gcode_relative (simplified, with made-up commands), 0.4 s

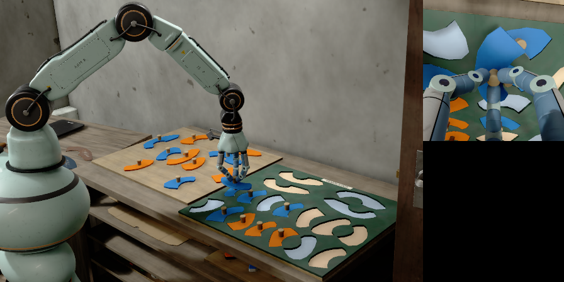R 438 -343 84, 0 0 -100, 91 -41 0, 11, tips 0 -14 146, 12 7 146, -11 7 146. Base. Camera -696 -1478 817, 63 69 -36, 72 -69 -6

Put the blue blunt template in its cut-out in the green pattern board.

G91 G1 X16.5 Y-51.3 Z-0.7 A0.0 B-0.1 C-37.0 S0.0
